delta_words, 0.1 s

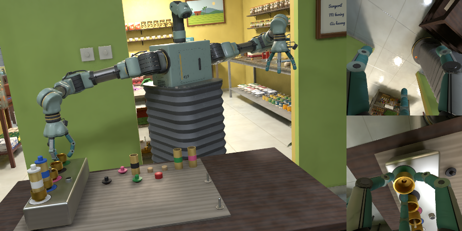R -509 432 1270, 0 100 0, 80 0 -60, 51, tips 0 -34 146, 29 17 146, -29 17 146. L 553 224 1756, 0 100 0, -36 0 -93, 142, tips 0 82 147, 71 -41 147, -71 -41 147. Base. Camera 561, -2 23 97, 100 10 0

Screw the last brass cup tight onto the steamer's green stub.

R right 1 ccw 33 open 1t500500500i500500500m499500500 L right 0 tipaway 0 B500500500
